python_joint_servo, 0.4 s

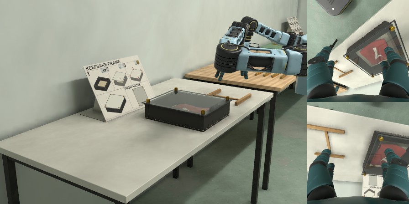R joints 79 47 -61 109 80 -104 -43, 483 -184 1051, 20 3 -98, -17 99 0, 112, tips 19 -66 131, 19 66 131, -19 66 131, -19 -66 131. L joints 92 40 -76 119 91 -93 -51, 406 73 1052, 16 -14 -98, 65 76 0, 112, tips 19 66 131, 19 -66 131, -19 -65 131, -19 66 131. Torso joints 693. Base. Camera -250 1672 1446, 54 -79 -30, -82 -57 0
right.servo_j([1.371, 0.825, -1.068, 1.907, 1.392, -1.815, -0.744])
right.gripper.move(0.112)
right.move_thumb(0.019, -0.066, 0.131)
right.move_index(0.019, 0.066, 0.131)
right.move_middle(-0.019, 0.066, 0.131)
right.move_ring(-0.019, -0.066, 0.131)
left.servo_j([1.604, 0.697, -1.323, 2.086, 1.594, -1.628, -0.886])
left.gripper.move(0.112)
left.move_thumb(0.019, 0.066, 0.131)
left.move_index(0.019, -0.066, 0.131)
left.move_middle(-0.019, -0.065, 0.131)
left.move_ring(-0.019, 0.066, 0.131)
torso.move(0.693)
base.move(0.000, 0.000, 0.000)

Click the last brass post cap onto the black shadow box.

right.servo_j([1.371, 0.826, -1.068, 1.909, 1.392, -1.816, -0.743])
left.servo_j([1.605, 0.697, -1.322, 2.088, 1.595, -1.628, -0.884])
left.move_middle(-0.019, -0.066, 0.131)
base.move(-0.013, 0.000, 0.000)
